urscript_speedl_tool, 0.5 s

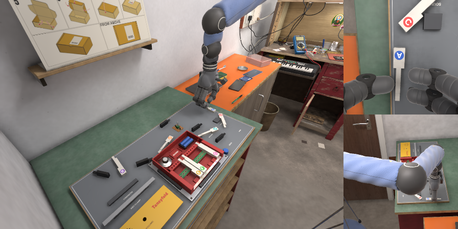R 152 475 703, 1 100 -1, -72 0 -69, 17, tips 0 -21 159, 15 19 160, -15 19 160. Camera 524, -3 60 80, 100 4 0

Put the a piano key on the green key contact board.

speedl(in_tool([-0.016, -0.005, 0.014, 0.01, -0.01, -0.02]), a=5)
rq_move(225)
set_thumb([0.000, 0.000, 0.000])
set_index([0.000, 0.000, 0.000])
set_middle([0.000, 0.000, 0.000])
